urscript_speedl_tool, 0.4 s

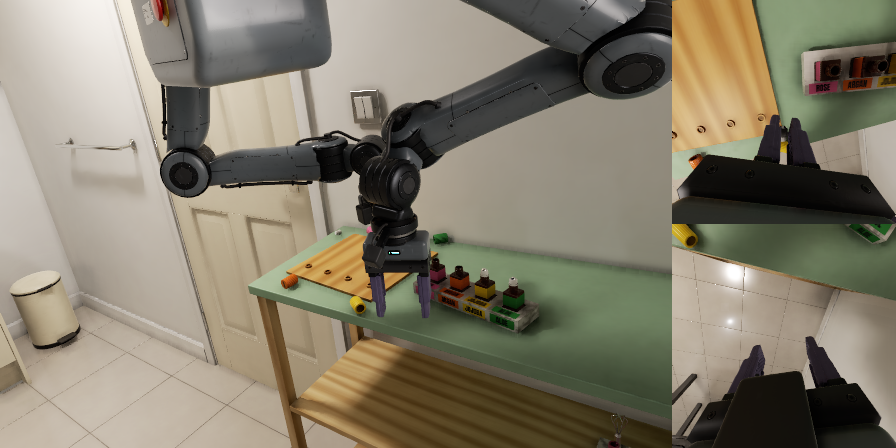R 48 415 678, 0 100 0, 97 0 -26, 60. L 47 435 940, 6 100 3, 41 0 -91, 15. Base. Camera 538, -5 36 93, 99 14 0

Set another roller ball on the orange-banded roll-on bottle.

speedl(in_tool([0.000, 0.000, 0.000, 0.00, 0.00, 0.00]), a=5) # right
rq_move(92) # right
speedl(in_tool([0.034, 0.040, 0.001, -0.07, 0.22, 0.61]), a=5) # left
rq_move(255) # left
set_base([0.000, 0.000, 0.000])
